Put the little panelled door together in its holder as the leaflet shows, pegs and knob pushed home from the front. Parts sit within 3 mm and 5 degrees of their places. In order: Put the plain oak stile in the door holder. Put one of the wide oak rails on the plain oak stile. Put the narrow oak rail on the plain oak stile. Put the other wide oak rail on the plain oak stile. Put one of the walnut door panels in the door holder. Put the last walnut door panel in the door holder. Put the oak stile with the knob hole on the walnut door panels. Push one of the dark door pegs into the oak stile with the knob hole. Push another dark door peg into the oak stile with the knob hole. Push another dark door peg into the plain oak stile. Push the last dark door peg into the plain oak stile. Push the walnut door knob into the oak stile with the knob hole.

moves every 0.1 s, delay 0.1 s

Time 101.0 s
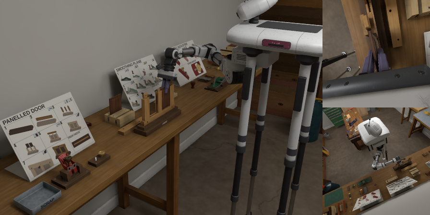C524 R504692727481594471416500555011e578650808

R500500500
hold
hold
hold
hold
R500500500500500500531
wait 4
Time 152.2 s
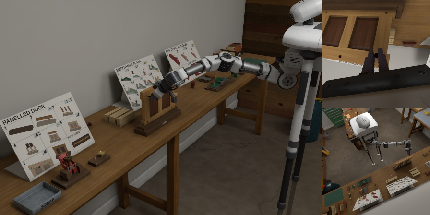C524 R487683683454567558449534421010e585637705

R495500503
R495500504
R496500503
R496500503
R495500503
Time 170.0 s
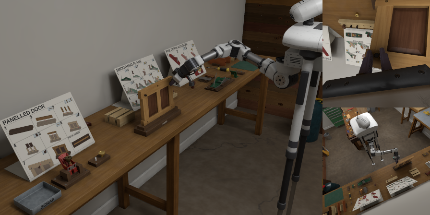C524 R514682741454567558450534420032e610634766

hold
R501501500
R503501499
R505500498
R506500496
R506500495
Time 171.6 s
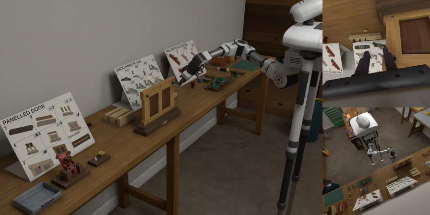C524 R531684747462581545437513423032e625639779

R506507528474518502500
R502509526475519503500
R499510524476519503500
R496511522476520504500
R494511520477521504500
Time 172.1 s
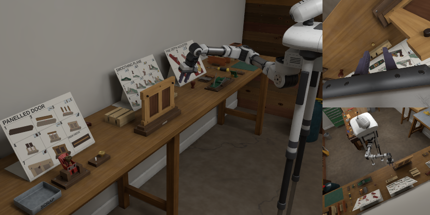C524 R532688762469594514415479452032e633652786

R492512518477521504500
R491512517478521504500
R491512517478522504500
R490511517478522505500
R489511518479522505500e506526501
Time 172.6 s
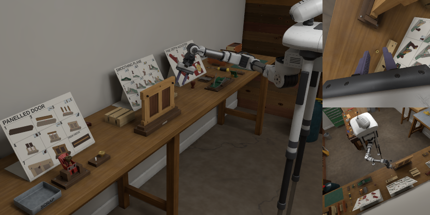C524 R527694771463592486407463503032e636665788

R489511518479523504500e505528499
R489512518479523504500e506525499
R489512519480523505500e506524499
R488511521481523505500e507523498
R488511522480524505500
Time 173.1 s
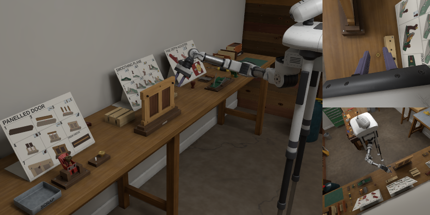C524 R521700781447580471423468555032e639679788

R487512523480524506500
R487514524481524506500
R487514526482522505500
R487513526484520505500
R488512522487517504500
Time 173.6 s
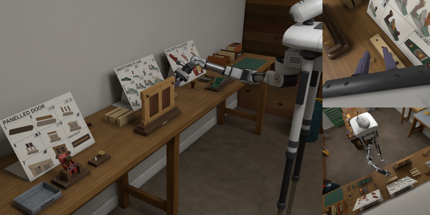C524 R513707794428563472457490590032e640689785

R491509518491512503500
R495506512495507502500
R498503505
hold
hold
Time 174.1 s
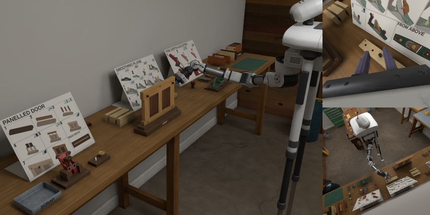C524 R510711801422557476471501596032e639692784

R496507500
R492515500
R490520499
R491520499
R493519499
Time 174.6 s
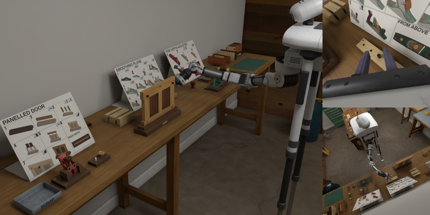C524 R506717801422557476471500596032e636693782

R494516499
R494514499
R496512499
R498507499
R499502500
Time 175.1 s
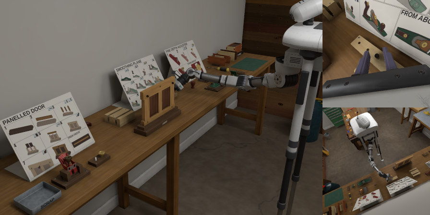C524 R504725800422557476471500596032e633695779

hold
hold
R500500500500500500468
hold
hold
hold
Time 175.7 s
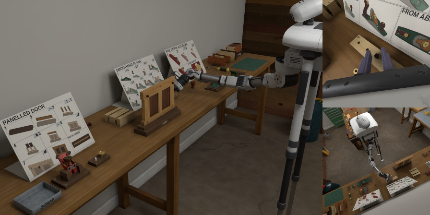C524 R503725800422557476471500596012e633695779

hold
hold
R500498500
R500489500
R500479500
R502473498
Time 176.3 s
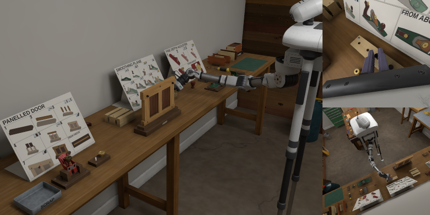C524 R503722800422557476471500596010e633693780

R504474494502498500500
R509480486508494500500
R514488480515489500500
R517495476520484499500
R517500475523482499500
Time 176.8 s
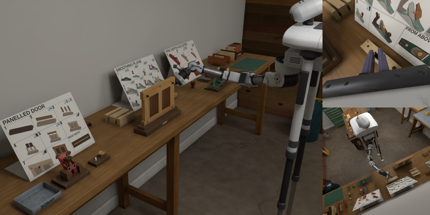C524 R508712793424561477461485591010e640691785

R517502476524481499500
R517502477524481498500
R515501479524481498500
R514502480524481498500
R514502481524480498500
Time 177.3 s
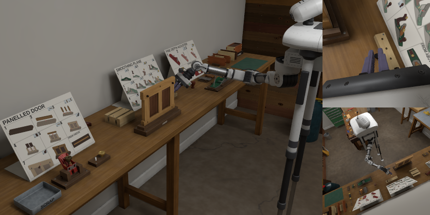C524 R517712781432571483434451556010e646687788

R514501482524480497500
R514502481524481496500e503489504
R513502481524481497500e502487504
R512502481524481496500e500483504
R511502481524481495500
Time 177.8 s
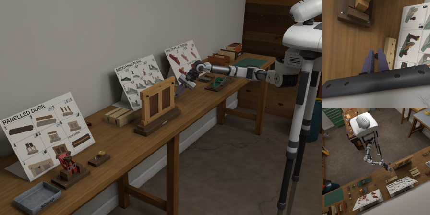C524 R525713771440579494420440502010e649680791

R510503479524481495500
R509503478523481495500
R509504477523481493500
R508505476524481492500
R507506473524482492500
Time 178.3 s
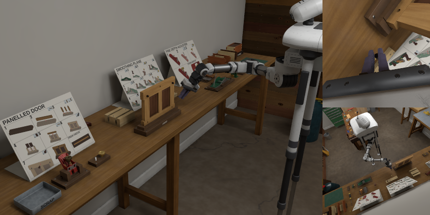C524 R531715759446584511425459449010e643667791

R505507471523482492500
R503507471520484492500
R502508472518486493500
R500507475514490494500
R499506481509493496500
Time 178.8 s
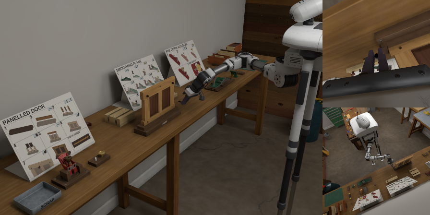C524 R533719744451582529442494419010e629657785

R499503490504497498500
R500501496
hold
hold
R494502493e494505497
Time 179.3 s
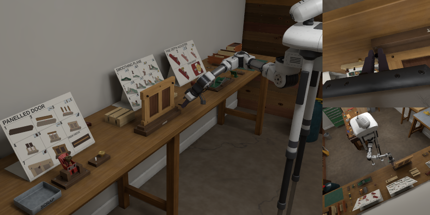C524 R533720740452582532445500416010e626656783

R488504487e486507492
R484505483e479505489
R484504484e482504488
R486502491
R489500498
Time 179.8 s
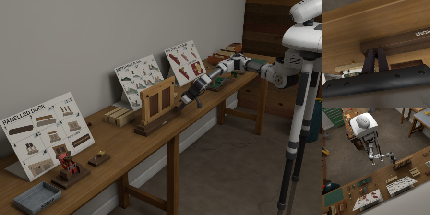C524 R526723733452582532445500417010e618659777

hold
R499500501
hold
hold
hold
R499500501
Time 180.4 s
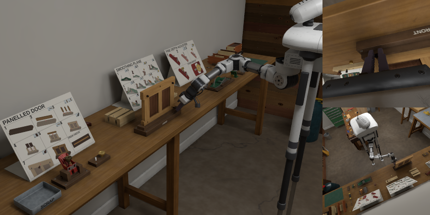C524 R525722733452582532445500416010e617659777

R498500502
R498501502500500499500
R498500501
R498500501
R498500501
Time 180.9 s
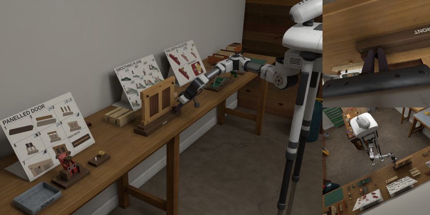C524 R524723734453582532445500416010e616659777

R498500501
hold
R499500501
R498500501
R498500501
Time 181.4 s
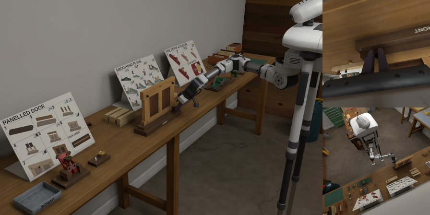C524 R523723734453582532445501417010e616659776

hold
R498500501
R497500503
R496500503
R496500503
